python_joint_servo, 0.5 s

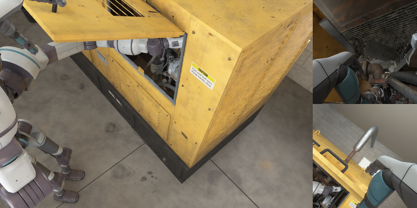R joints 127 28 -23 93 91 -95 20, 444 -74 1863, 40 46 -79, 40 69 60, 119, tips 21 -14 152, 30 130 154, 6 130 155. L joints 68 59 -47 82 -25 -35 26, 920 642 1287, 60 79 -11, -74 50 -45, 46, tips 32 -10 145, 22 -99 145, 8 -54 93. Torso joints 542. Camera 770 -579 2274, -2 57 -82, 100 9 4
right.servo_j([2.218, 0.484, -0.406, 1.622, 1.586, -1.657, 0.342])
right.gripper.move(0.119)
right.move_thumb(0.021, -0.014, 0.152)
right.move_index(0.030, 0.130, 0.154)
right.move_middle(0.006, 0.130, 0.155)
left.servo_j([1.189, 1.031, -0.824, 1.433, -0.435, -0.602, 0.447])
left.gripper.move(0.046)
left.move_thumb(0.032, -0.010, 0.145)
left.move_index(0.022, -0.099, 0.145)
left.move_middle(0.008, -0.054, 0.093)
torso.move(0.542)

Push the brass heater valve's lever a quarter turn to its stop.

left.servo_j([1.441, 1.067, -1.122, 1.416, -0.019, -0.589, -0.057])
left.gripper.move(0.030)
left.move_thumb(0.009, -0.030, 0.138)
torso.move(0.544)
